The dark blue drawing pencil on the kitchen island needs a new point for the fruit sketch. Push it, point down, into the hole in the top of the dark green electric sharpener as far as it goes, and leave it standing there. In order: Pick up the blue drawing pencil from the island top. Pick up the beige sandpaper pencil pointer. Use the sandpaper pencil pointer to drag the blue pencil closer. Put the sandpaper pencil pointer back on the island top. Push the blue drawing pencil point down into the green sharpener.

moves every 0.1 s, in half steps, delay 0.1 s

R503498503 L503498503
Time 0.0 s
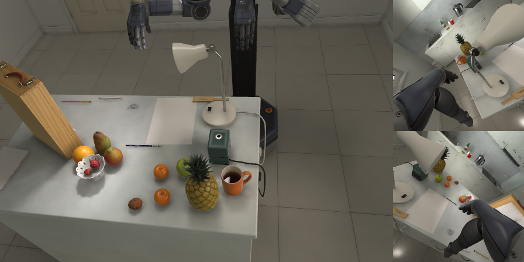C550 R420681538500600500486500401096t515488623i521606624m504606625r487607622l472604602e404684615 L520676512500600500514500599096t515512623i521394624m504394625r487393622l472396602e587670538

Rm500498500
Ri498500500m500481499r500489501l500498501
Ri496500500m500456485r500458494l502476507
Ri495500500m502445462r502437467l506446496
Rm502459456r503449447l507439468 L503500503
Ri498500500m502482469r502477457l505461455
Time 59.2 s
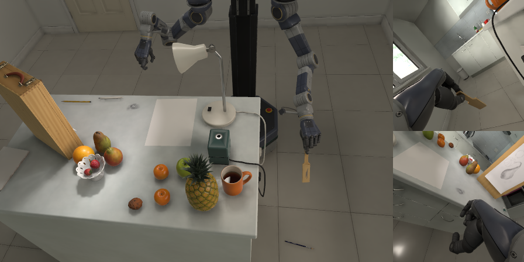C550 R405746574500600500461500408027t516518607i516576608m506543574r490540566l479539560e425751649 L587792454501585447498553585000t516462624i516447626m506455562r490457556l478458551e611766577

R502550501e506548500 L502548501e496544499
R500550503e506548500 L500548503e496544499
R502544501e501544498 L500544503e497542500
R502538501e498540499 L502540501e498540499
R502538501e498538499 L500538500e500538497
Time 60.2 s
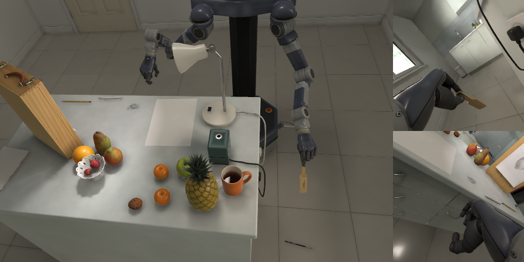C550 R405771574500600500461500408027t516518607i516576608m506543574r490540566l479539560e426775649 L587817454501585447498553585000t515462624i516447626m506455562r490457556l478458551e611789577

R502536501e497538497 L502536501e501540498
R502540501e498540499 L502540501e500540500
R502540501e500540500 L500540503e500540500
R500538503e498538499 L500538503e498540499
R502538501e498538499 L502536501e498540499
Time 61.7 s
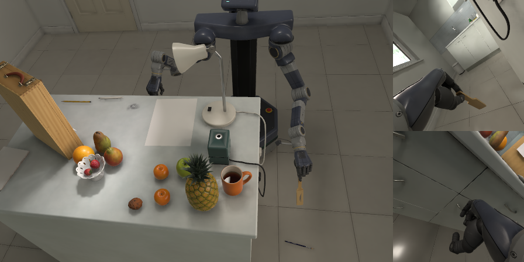C550 R405805574500600500461500408027t516518607i516576608m506543574r490540566l479539560e426809649 L587851454501585447498553585000t515462624i516447626m506455562r490457556l478458551e611823578

R502540501e498540499 L500538500e501540498
R502540501e498540499 L500540503e500540500
R502538501e498540499 L500540503e500540500
R502540501e498540499 L502540501e498540499
R500542500e498542499 L502542501e498542499
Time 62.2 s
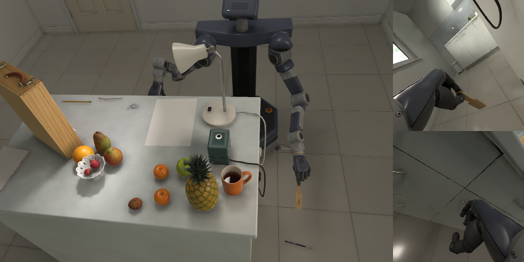C550 R405817574500600500461500408027t516518607i516576608m506543574r490540566l479539560e426823649 L587863454501585447498553585000t515462624i516447626m506455562r490457556l478458551e611837578

R500540500e498542499 L500540500e498542499
R502540501e498540499 L500540500e498540499
R500540503e500540500 L502540501e500540500
R500540503e500540500 L500540503e500540500
R502538501e497538497 L500536503e501540498
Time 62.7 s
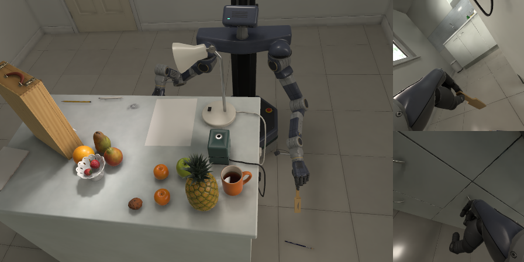C550 R405828574500600500461500408027t516518607i516576608m506543574r490540566l479539560e426832649 L587874454501585447498553585000t515462624i516447626m506455562r490457556l478458551e611846577

R502534501e494536498 L502534501e501540498
R502530501e491532498 L500530500e503538497
R500524500e491526498 L500524500e503532497
R499518502e496520499 L500518500e501522498
R500512503e500514500 L502512501e501512498
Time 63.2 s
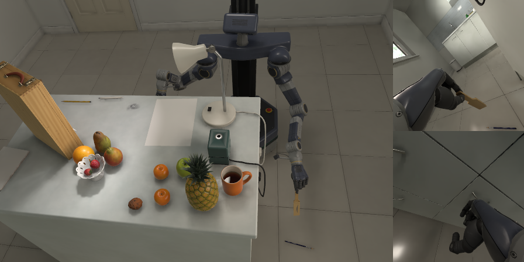C550 R405836574500600500461500408027t516518607i516576608m506543574r490540566l479539560e424842648 L587882454501585447498553585000t515462624i516447626m506455562r490457556l478458551e611857577

hold
R502502501
hold
hold
hold
R502502501 L500502500
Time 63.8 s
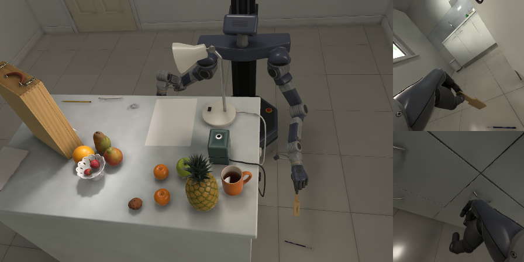C550 R405837574500600500461500408027t516518607i516576608m506543574r490540566l479539560e424843648 L587884454501585447498553585000t515462624i516447626m506455562r490457556l478458551e612858577

R502508501e498510499 L500508500e498510499
R500520500e498522499 L499520502e498524499
R500534500e498534499 L499534502e500536500
R500544503e503544500 L502544501e497542500
R500554503e510552501 L502554501e494544500
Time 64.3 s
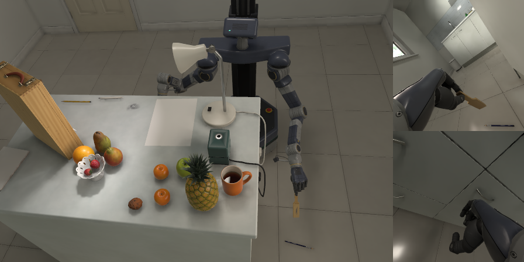C550 R405843574500600500461500408027t516518607i516576608m506543574r490540566l479539560e424848648 L587890454501585447498553585000t515462624i516447626m506455562r490457556l478458551e611863577

R502548501e506546500 L500548500e497542500
R500540500e498540499 L500540500t503488496e498542499
R500538500e496538499 L502536501e500542500
R502542501e498542499 L500542503e500542500
R502540501e498542499 L502542501e500542500
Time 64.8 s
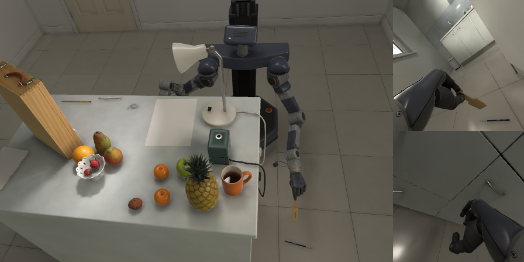C550 R405856574500600500461500408027t516518607i516576608m506543574r490540566l479539560e426861649 L587902454501585447498553585000t516462624i516447626m506455562r490457556l478458551e611875577

R502540501e498540499 L500542500e498542499
R502540501e498540499 L500540500e498540499
R500540500e498540499 L502540501e500540500
R500538500e498540499 L502538501e501540498
R502534501e496536499 L500534500e501540498
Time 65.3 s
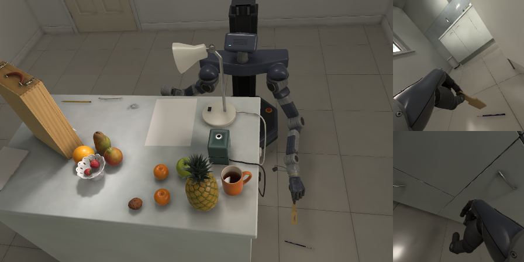C550 R405868574500600500461500408027t516518607i516576608m506543574r490540566l479539560e426872648 L587914454501585447498553585000t516462624i516447626m506455562r490457556l478458551e611887578

R500526503e490528499 L500524500e505536497
Re491514498 L500510500
R500502500
hold
hold
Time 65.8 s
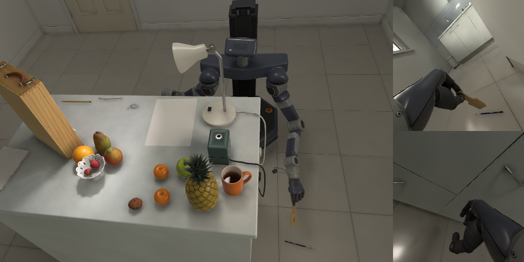C550 R405872574500600500461500408027t516518607i516576608m506543574r490540566l479539560e424878648 L587918454501585447498553585000t516462624i516447626m506455562r490457556l478458551e612894577

hold
L492510493
L486522483
L479534472
L476542466497500500500
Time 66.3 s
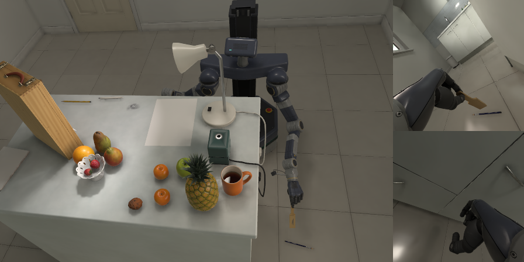C550 R405872574500600500461500408027t516518607i516576608m506543574r490540566l479539560e424879648 L585922451501585447498553585000t516462624i516447626m506455562r490457556l478458551e610894575

L472554462496500499500
L472560462494500500500
L478546476
L488528492497502500500
L497514495
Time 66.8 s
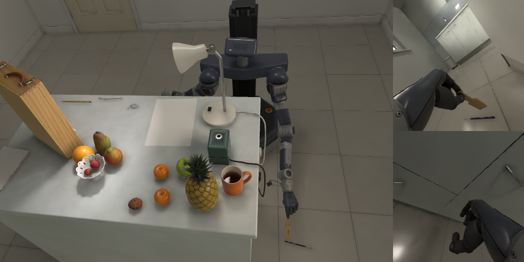C550 R405872574500600500461500408027t516518607i516576608m506543574r490540566l479539560e424879648 L578935442501583445498555583000t516462624i516447626m506455562r490457556l478458551e595894567

L497512495498500499500
L495514496
L497516497e474498493
L497514495497500500500e484494491
L494514495e492492488
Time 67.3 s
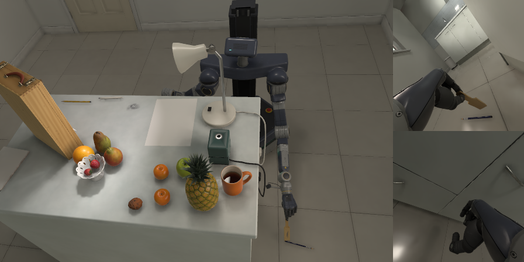C550 R405872574500600500461500408027t516518607i516576608m506543574r490540566l479539560e424879648 L577940441501583444499556583000t516462624i516447626m506455562r490457556l478458551e588894566

L490522496
L494524495499502502500
L500524494
L500522497
L498518499
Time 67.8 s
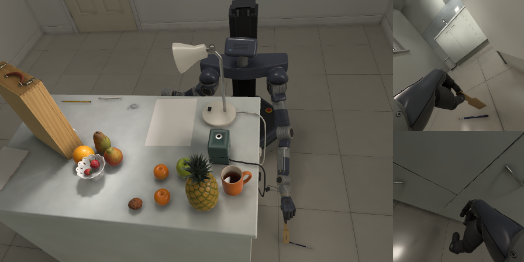C550 R405872574500600500461500408027t516518607i516576608m506543574r490540566l479539560e424879648 L575946439500582443500557582000t516462624i516447626m506455562r490457556l478458551e591889560

L500514500
L500506500
L500502500498500499500
hold
hold
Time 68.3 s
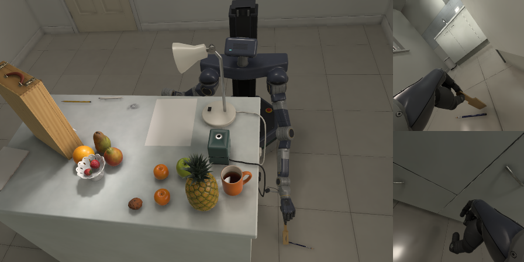C550 R405872574500600500461500408027t516518607i516576608m506543574r490540566l479539560e424879648 L575949439501582442500558582000t516462624i516447626m506455562r490457556l478458551e590886557

hold
Lt501489496
hold
L499498502
hold
hold
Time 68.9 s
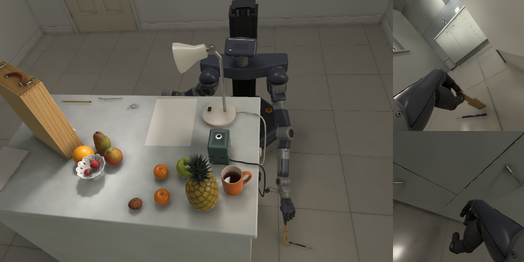C550 R405872574500600500461500408027t516518607i516576608m506543574r490540566l479539560e424879648 L575949439501582443500557582000t515462624i516447626m506455562r490457556l478458551e590886557

hold
L500508503
L502514504
L505514504
L503512505
L505508510
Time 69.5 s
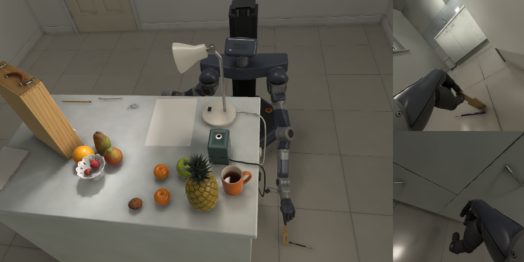C550 R405872574500600500461500408027t516518607i516576608m506543574r490540566l479539560e424879648 L576952440501582443500557582000t515462624i516447626m506455562r490457556l478458551e589885555

L508506512502500501500
L508504512
L505500510503502500500
L508496509506502500500
L511494512504502501500
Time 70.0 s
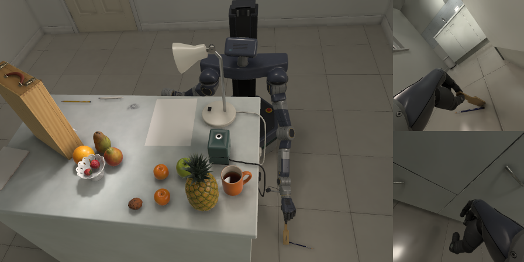C550 R405872574500600500461500408027t516518607i516576608m506543574r490540566l479539560e424879648 L577953442500583444500556583000t515462624i516448626m506455562r490457556l478458551e592887558

L512494513504504501500
L515496516506504500500
L517494514506504500500
L517496514506504500500
L518494513507504501500
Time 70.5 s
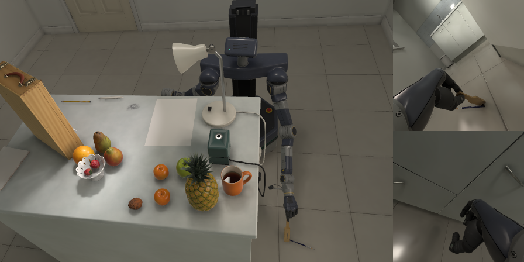C550 R405872574500600500461500408027t516518607i516576608m506543574r490540566l479539560e424879648 L581952446499585448503552585000t515462624i516448626m506455562r490457556l478458551e596891564

L519494514507504501500
L519494511506502500500
L521496510506502500500
L521496510506504500500
L523496510506504500500
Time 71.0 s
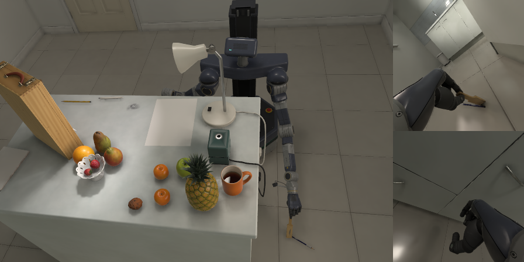C550 R405872574500600500461500408027t516518607i516576608m506543574r490540566l479539560e424879648 L586951449497588453505547588000t515462624i516448626m506455562r490457556l478458551e595895569

L523496510e503504508
L524498512503502500500
L524500512503504500500
L522498511500504500500
L521498510
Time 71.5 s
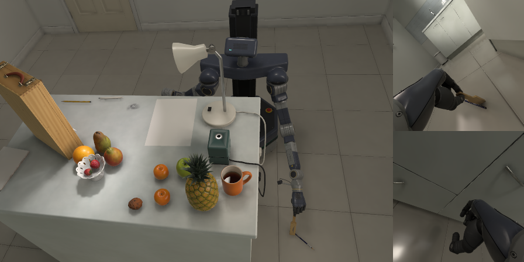C550 R405872574500600500461500408027t516518607i516576608m506543574r490540566l479539560e424879648 L592951452496590457509544590000t515463624i516448626m506455562r490457556l478458551e597896572

L516498509500502500500
L512498505
L507500504500502500500
L504500501
hold
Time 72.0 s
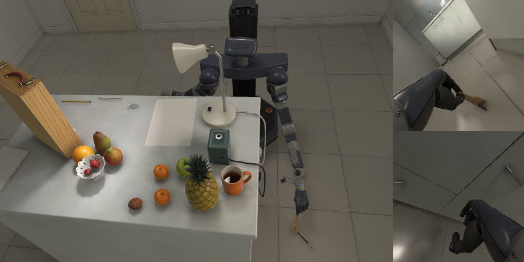C550 R405872574500600500461500408027t516518607i516576608m506543574r490540566l479539560e424879648 L596951454495590456510544589000t515463624i516448626m506455562r490457556l478458551e600896573

Lt503488497i502513495
hold
L498498499
L489494491497498500500
L484488481496496502500
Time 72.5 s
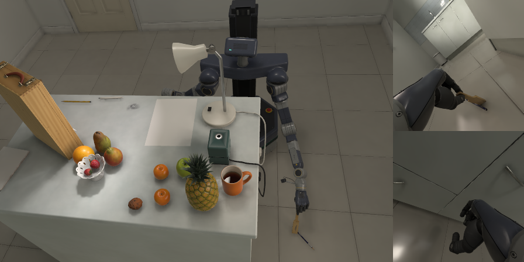C550 R405872574500600500461500408027t516518607i516576608m506543574r490540566l479539560e424879648 L596951454495590456511544589000t516463625i516448626m506455562r490457556l478458551e600896573

L494488474493492502500
L505490470490488499500
L514494472490484499500
L514496478490486499500
L509504484493488499500
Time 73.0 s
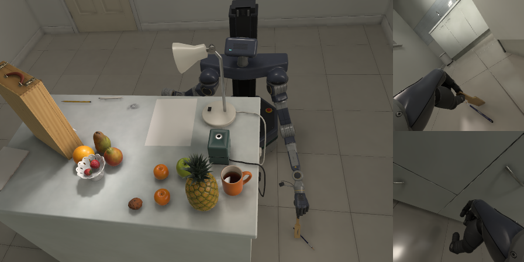C550 R405872574500600500461500408027t516518607i516576608m506543574r490540566l479539560e424879648 L596948446499587450502550587000t516463625i516448626m506455562r490457556l478458551e596894568

L509506487493490499500
L512504486491490498500
L512510489494490498500
L506510490496490499500
L507508495
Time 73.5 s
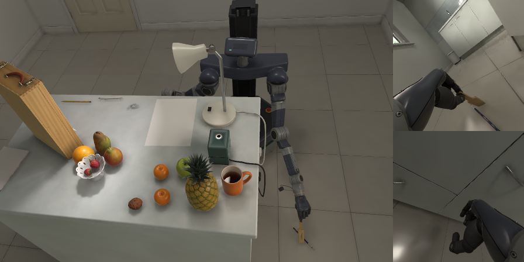C550 R405872574500600500461500408027t516518607i516576608m506543574r490540566l479539560e424879648 L599951442504583445493555583000t516463625i516448626m506455562r490457556l478458551e582890560

L506508505
L514508515501500498500
L516504519
L514500515503500500500
L512496508
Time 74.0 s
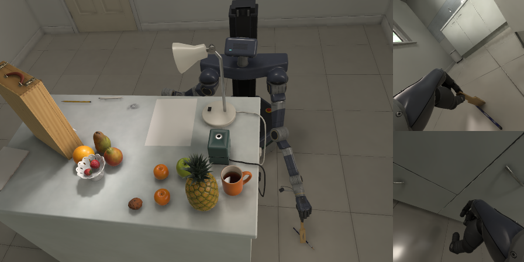C550 R405872574500600500461500408027t516518607i516576608m506543574r490540566l479539560e424879648 L601953444506583445492556583000t516463625i516448626m506455562r490457556l478458551e582890561

L515494505503502500500
L516496509504502501500
L518496510504502501500
L518494510504502501500
L519494511504502501500
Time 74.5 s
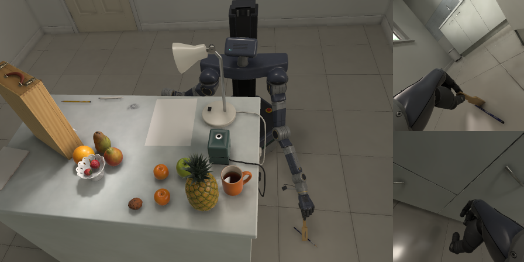C550 R405872574500600500461500408027t516518607i516576608m506543574r490540566l479539560e424879648 L605952446505585447493553585000t516463625i516448626m506455562r490457556l478458551e586892563

L518496513506502500500
L518494513507502501500
L514494515506502502500
L511496518506502502500
L508496518
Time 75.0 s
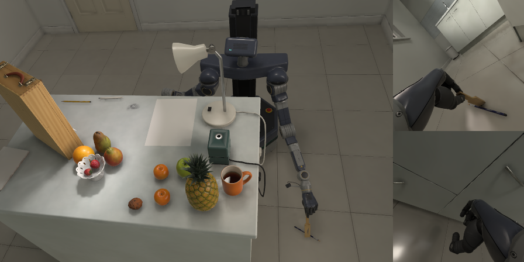C550 R405872574500600500461500408027t516518607i516576608m506543574r490540566l479539560e424879648 L610951449504588452494548588000t516463625i516448626m506455562r490457556l478458551e597894569

L510496519503502503500
L507498522
L508498525502502501500
L506498526
L506498526500502500500
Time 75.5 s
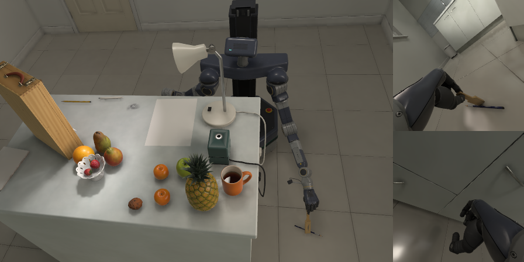C550 R405872574500600500461500408027t516518607i516576608m506543574r490540566l479539560e424879648 L612951455502589455496545589000t516463625i516448626m506455562r490457556l478458551e601896575

L502500525
L501500527
L501500527
L500498524
L499498523
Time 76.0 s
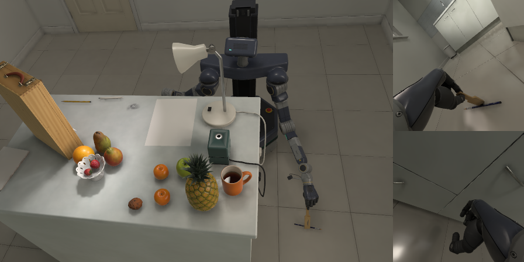C550 R405872574500600500461500408027t516518607i516576608m506543574r490540566l479539560e424879648 L613951462502589455497545589000t516463625i516448626m506455562r490457556l478458551e599900582

L497500519
L500498513
hold
hold
L500500500
